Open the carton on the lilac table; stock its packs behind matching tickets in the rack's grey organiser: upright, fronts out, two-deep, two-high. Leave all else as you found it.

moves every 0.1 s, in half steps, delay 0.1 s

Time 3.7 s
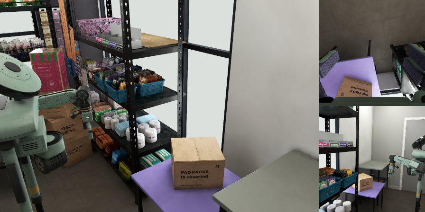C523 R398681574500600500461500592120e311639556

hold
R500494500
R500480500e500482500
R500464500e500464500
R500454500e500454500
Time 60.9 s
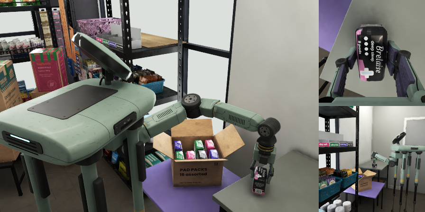C523 R609686485502600505591500459056e538625539

hold
R500496500
R500474500
R499446502
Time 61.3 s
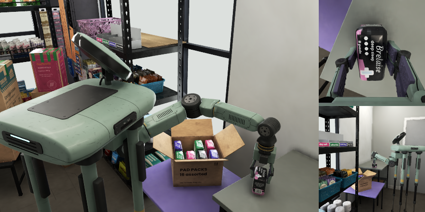C523 R609686485502600505591500459056e538625539

R495430511500506500500
R491434522501516498500
R485464535501526498500
R480494544501534498500e478508552
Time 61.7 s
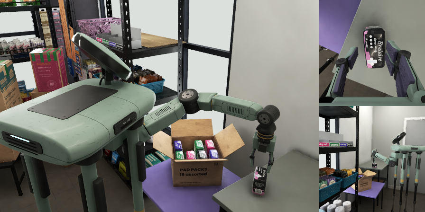C523 R607672488503600505588500452056e535619540

R477510549501538498500e480528562
R477514549501536498500e480526557
R477512549501536498500
R477512549501538498500
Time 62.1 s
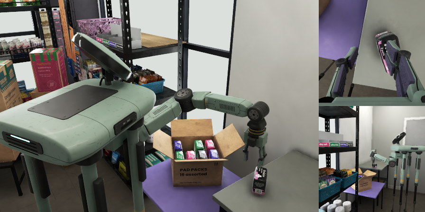C523 R602674498506600505572499431056e530622551

R477512549501538498500
R477512549501536498500
R479512550501536498500
R479512550503536499500
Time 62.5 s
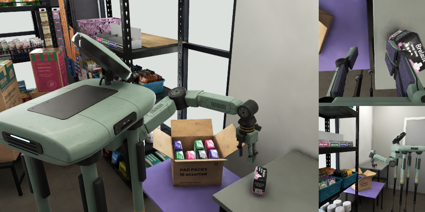C523 R597677509510599503550498413056e523625563

R477512549503536499500
R478512547501536498500
R477512549502538496500
R477512549502538496500
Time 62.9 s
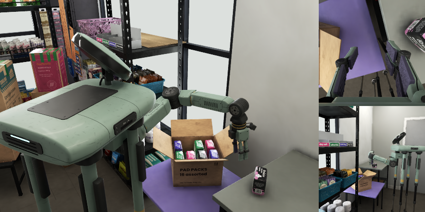C523 R593679519512599501524499403056e515627572

R478512547501536498500
R477512549501536498500
R477512549501536498500
R477512549501536498500
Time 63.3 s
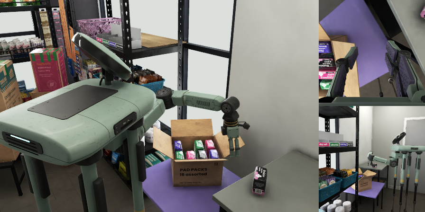C523 R588682530514599499497499400056e506631580

R478512547501536498500e457512527
R478512547501538498500e455512527
R477512549498538499500e459516524
R477512549498536499500e459524524
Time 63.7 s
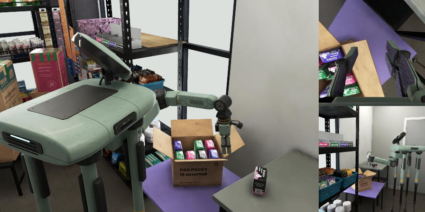C523 R583684540515599495470500405056e497635586

R477512549498536499500
R476512546498536499500
R477512549498538499500
R477512549498538499500
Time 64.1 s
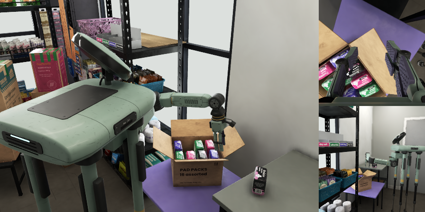C523 R578687550514598489445499416056e488640591

R477512549498536499500
R476512546499536497500
R476512546497538496500
R477512549496538498500
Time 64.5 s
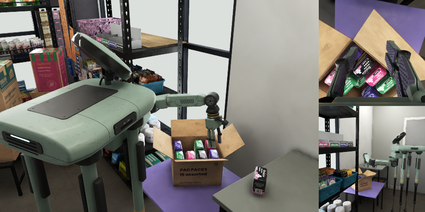C523 R572690562512598483422499438056e479647595

R477512549498536499500
R477512549498536499500
R478510547498536499500
R476512546498536499500
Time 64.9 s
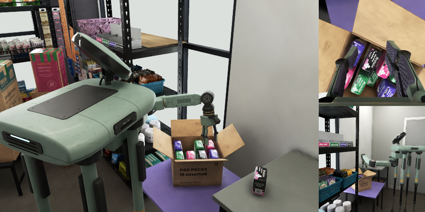C523 R568692571508598479409499458056e476650596

R476512546499538497500
R477514549499538497500
R477522549498536499500
R477536545498534499500
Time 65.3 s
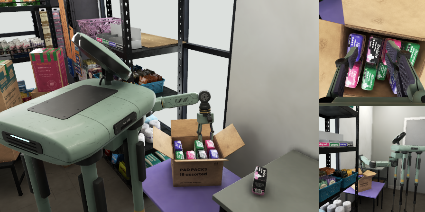C523 R563695582504597476401500484056e473653596

R486560531500524500500
R493584514500512500500
R498582504
R499564502
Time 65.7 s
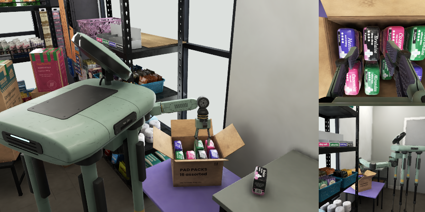C523 R561709587500597475400500499056e471659596

R500534500
hold
hold
hold
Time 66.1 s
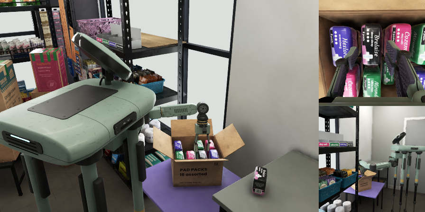C523 R561715587500597475400500499056e470664596

hold
R501518498
R501536498500498500500
R500542500
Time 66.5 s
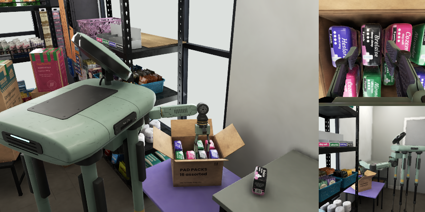C523 R561718587500597475400500499056e470664596

R500536500
R500532500
R500532500
R500532500
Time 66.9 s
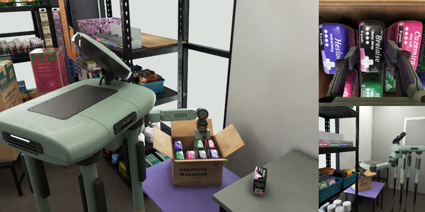C523 R561725587500597475400500498056e470668596

R498530499
R500518500
hold
hold
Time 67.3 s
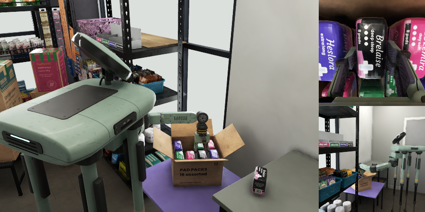C523 R561730587500597475400500498056e470671595

R500500500
R500500500500500500488
hold
hold
hold
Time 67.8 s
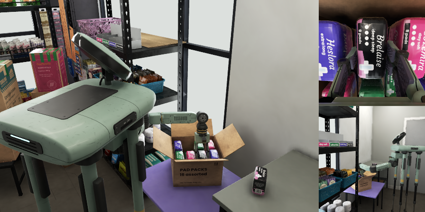C523 R561730587500597475400500498049e470671595

hold
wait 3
R500496500
R500474500
R500448500
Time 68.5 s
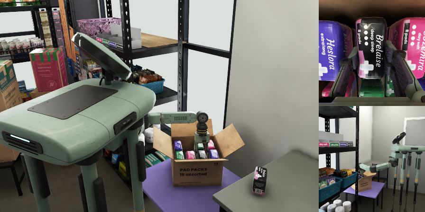C523 R561730587500597475400500498045e470671595

R499424502e500470504
R500410504
R501396507500500500500
R501390507
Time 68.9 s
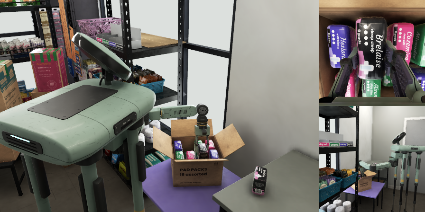C523 R560716587501597475400500498045e470664596

R499390506
R501394503500498500500e504418497
R508408488500488500500e504422496
R515424470500474500500
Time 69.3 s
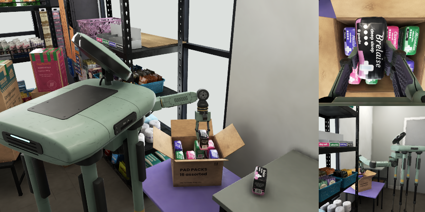C523 R561689588501597476400500496045e472646596

R520454456500468500500
R524474449500464500500
R524482447500462500500
R524484447498462499500
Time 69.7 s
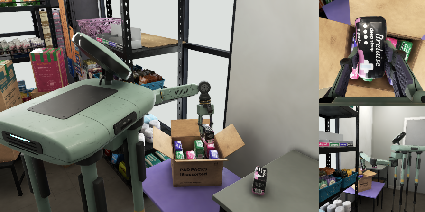C523 R565681580506597477403500475045e473641595

R523482446498462499500
R523482446500462500500
R524482449500462500500
R524482449498462499500
